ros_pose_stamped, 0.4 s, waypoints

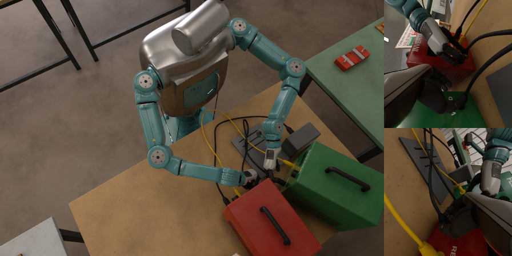R 623 -71 67, 37 -1 -93, 3 100 0, 17, tips 17 32 124, 22 64 126, 5 64 125. L 654 45 108, 60 15 -79, -44 88 -17, 37, tips 15 -21 124, 21 -73 125, 4 -72 125. Base. Camera 720 -438 1334, -35 23 -91, 57 82 -1
right_pose: {position: {x: 0.6228, y: -0.0712, z: 0.0666}, orientation: {x: 0.013, y: 0.982, z: -0.002, w: 0.190}}
right_gripper: {position: 0.0168}
right_thumb: {thumb_x: 0.0168, thumb_y: 0.0320, thumb_z: 0.1239}
right_index: {index_x: 0.0218, index_y: 0.0639, index_z: 0.1255}
right_middle: {middle_x: 0.0048, middle_y: 0.0637, middle_z: 0.1255}
left_pose: {position: {x: 0.6538, y: 0.0450, z: 0.1080}, orientation: {x: -0.243, y: 0.913, z: -0.007, w: 0.327}}
left_gripper: {position: 0.0366}
left_thumb: {thumb_x: 0.0151, thumb_y: -0.0209, thumb_z: 0.1243}
left_index: {index_x: 0.0211, index_y: -0.0726, index_z: 0.1254}
left_middle: {middle_x: 0.0037, middle_y: -0.0724, middle_z: 0.1252}
base: {forward: 0.0000, left: 0.0000, turn_left: 0.000}

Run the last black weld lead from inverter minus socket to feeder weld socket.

right_pose: {position: {x: 0.6188, y: -0.0701, z: 0.0676}, orientation: {x: 0.009, y: 0.982, z: -0.002, w: 0.190}}
right_gripper: {position: 0.0019}
right_thumb: {thumb_x: 0.0199, thumb_y: 0.0650, thumb_z: 0.1089}
right_index: {index_x: 0.0198, index_y: 0.0403, index_z: 0.1156}
right_middle: {middle_x: 0.0045, middle_y: 0.0512, middle_z: 0.1199}
left_pose: {position: {x: 0.6534, y: 0.0457, z: 0.1087}, orientation: {x: -0.244, y: 0.914, z: -0.009, w: 0.325}}
left_gripper: {position: 0.0372}
left_thumb: {thumb_x: 0.0152, thumb_y: -0.0202, thumb_z: 0.1248}
left_index: {index_x: 0.0204, index_y: -0.0725, index_z: 0.1255}
left_middle: {middle_x: 0.0037, middle_y: -0.0723, middle_z: 0.1252}
base: {forward: -0.0004, left: 0.0003, turn_left: 0.000}
